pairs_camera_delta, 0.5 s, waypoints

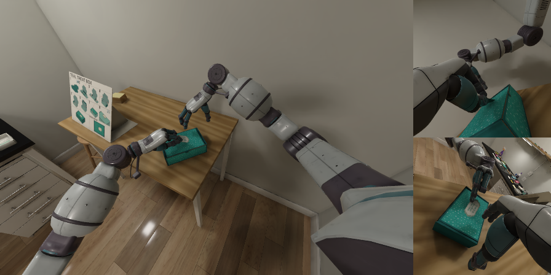R -52 -81 723, -4 64 77, -92 27 -27, 110, tips 21 -7 153, 30 123 155, 6 123 154. L -137 12 662, 60 1 80, -56 72 41, 0, tips 23 -50 152, 27 -65 154, 9 -56 79. Base. Head -24 46. Camera 584, 0 -69 -72

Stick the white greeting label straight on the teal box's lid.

R: grip=-1 thumb thumb_x=+0 thumb_y=+0 thumb_z=+0 index index_x=+0 index_y=+0 index_z=+0 middle middle_x=+0 middle_y=-1 middle_z=+0 | L: position x=-3 y=+6 z=+3 rotation rx=-4.1 ry=-6.8 rz=+6.3 thumb thumb_x=+5 thumb_y=-14 thumb_z=-5 index index_x=+2 index_y=+15 index_z=-7 middle middle_x=+0 middle_y=+0 middle_z=+0 | base forward=+0 left=+0 turn_left=+0.0
